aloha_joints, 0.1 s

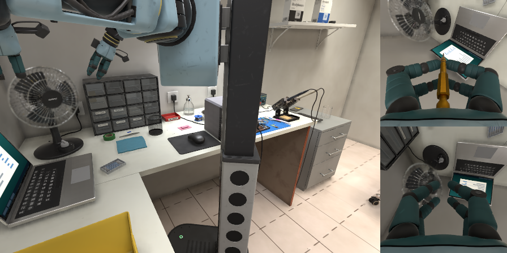R joints 82 59 -76 136 59 -81 -51, 464 -136 1119, 57 14 -81, -54 81 -24, 14, tips 19 -15 131, 19 15 131, -19 15 131, -19 -15 131. L joints 83 85 -71 135 -93 56 -163, 461 201 1169, 55 -42 -72, -57 43 -69, 4, tips 19 10 109, 19 -11 109, -19 -6 107, -19 6 107. Torso joints 787. Base. Camera -36 605 1214, 14 -91 -39, -99 -14 -2
[1.447, 1.476, -1.234, 2.359, -1.630, 0.984, -2.853, 0.04, 0.019, 0.010, 0.109, 0.019, -0.011, 0.109, -0.019, -0.006, 0.107, -0.019, 0.006, 0.107, 1.426, 1.021, -1.333, 2.367, 1.038, -1.414, -0.887, 0.12, 0.019, -0.015, 0.131, 0.019, 0.015, 0.131, -0.019, 0.015, 0.131, -0.019, -0.015, 0.131, 0.787, 0.000, 0.000, 0.000]

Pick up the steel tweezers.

[1.449, 1.475, -1.233, 2.364, -1.634, 0.987, -2.847, 0.00, 0.019, 0.005, 0.106, 0.020, -0.002, 0.102, -0.019, -0.001, 0.104, -0.019, 0.001, 0.103, 1.425, 1.028, -1.332, 2.372, 1.039, -1.411, -0.887, 0.12, 0.019, -0.015, 0.131, 0.019, 0.015, 0.131, -0.019, 0.015, 0.131, -0.019, -0.015, 0.131, 0.787, 0.011, 0.011, 0.026]
